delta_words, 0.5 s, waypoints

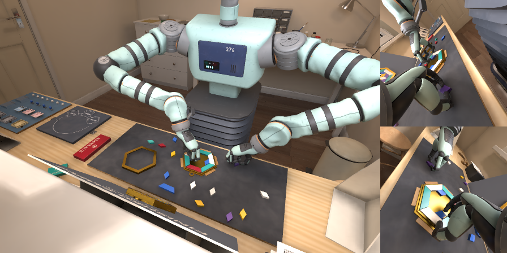R 7 525 531, -5 100 7, 55 8 -83, 15, tips 14 20 90, 14 58 92, 5 37 62. L 173 536 502, -3 100 0, 100 3 -8, 6, tips 15 -26 90, 16 -51 91, 5 -38 53. Base. Camera 543, 1 59 81, 100 -1 0

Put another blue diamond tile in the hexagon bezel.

R left 3 up 21 away 5 ccw 1 open 1t500500501i500500500m500500500 L left 5 up 20 away 2 ccw 3 close 6t502494498i501506497m500500499 B500500500
